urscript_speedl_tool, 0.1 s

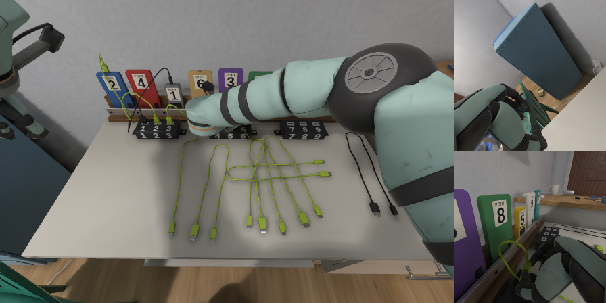R 56 377 441, 4 73 68, 100 -4 -1, 6, tips 16 26 91, 15 50 91, 5 38 53. L -324 220 204, 1 100 0, 100 -1 0, 15, tips 14 -20 90, 14 -59 92, 5 -37 62. Base. Head 0 33. Camera 433, 0 77 63, 100 0 0

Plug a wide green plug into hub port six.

speedl(in_tool([-0.003, 0.007, -0.002, 0.00, -0.20, -0.01]), a=5) # right
rq_move(255) # right
set_thumb([0.000, 0.000, 0.000]) # right
set_index([0.000, 0.000, 0.000]) # right
set_middle([0.000, 0.000, 0.000]) # right
speedl(in_tool([0.000, 0.000, 0.000, 0.00, 0.00, 0.00]), a=5) # left
rq_move(208) # left
set_thumb([0.000, 0.000, 0.000]) # left
set_index([0.000, 0.000, 0.000]) # left
set_middle([0.000, 0.000, 0.000]) # left
set_base([0.000, 0.000, 0.00])
set_head([0.00, 0.00])
